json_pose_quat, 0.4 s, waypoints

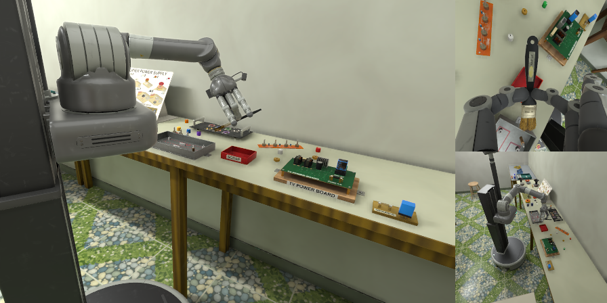R 540 139 944, 26 -49 -83, -50 -81 32, 4, tips 0 -17 157, 30 107 171, 0 10 160, -30 102 174. Camera -12 -619 1171, 52 78 -36, 84 -54 5
{"arm": {"position": [0.540, 0.139, 0.944], "rotation": [0.217, 0.930, -0.223, 0.194], "gripper": 0.004, "thumb": [0.000, -0.017, 0.157], "index": [0.030, 0.107, 0.171], "middle": [0.000, 0.010, 0.160], "ring": [-0.030, 0.102, 0.174]}}

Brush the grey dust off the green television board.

{"arm": {"position": [0.511, 0.233, 0.929], "rotation": [0.199, 0.957, -0.155, 0.145], "gripper": 0.000, "thumb": [0.000, -0.004, 0.150], "index": [0.030, 0.109, 0.170], "middle": [0.000, -0.010, 0.146], "ring": [-0.030, 0.109, 0.169]}}
